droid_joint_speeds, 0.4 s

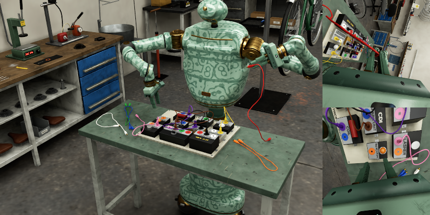R joints 88 50 -96 113 -115 92 118, 395 -189 997, -13 15 -98, 99 11 -11, 40. L joints -28 66 71 128 155 -87 81, 323 337 1285, 51 -76 -41, 14 -40 91, 11. Torso joints 395. Base. Camera 1938 888 1877, -75 -51 -43, -54 84 -5

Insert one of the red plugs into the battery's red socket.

[0.31, 0.03, -0.26, 0.42, -0.34, 0.64, 0.49, 0.63, 0.07, -0.07, -0.84, 0.06, -0.50, 0.22, -0.92, 1.00, 0.000, 0.000, 0.000, 0.000]
